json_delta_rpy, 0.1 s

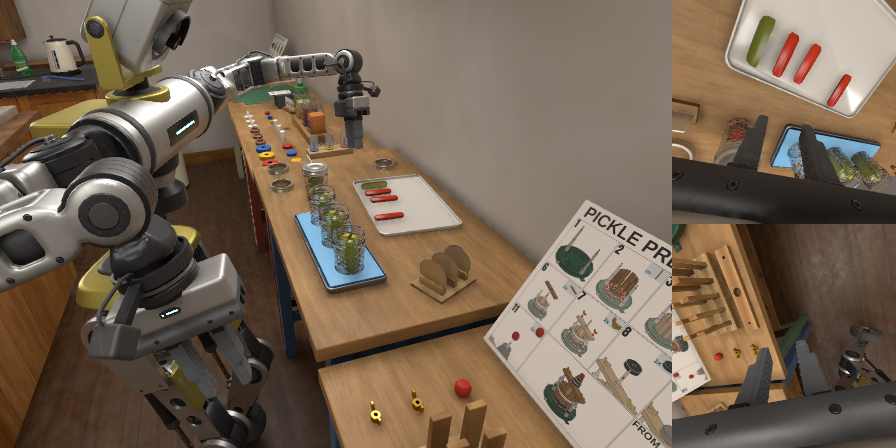R 316 -421 1062, 29 0 -96, -91 -31 -28, 28. L 378 403 1018, 10 -25 -96, 52 -82 26, 36. Base. Camera 478 -705 1413, -12 86 -50, 99 12 -3

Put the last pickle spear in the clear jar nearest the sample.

{"left": {"position": {"x": 2.8, "y": 10.4, "z": -16.7}, "rotation": {"roll": 5.4, "pitch": -2.7, "yaw": -3.1}}}
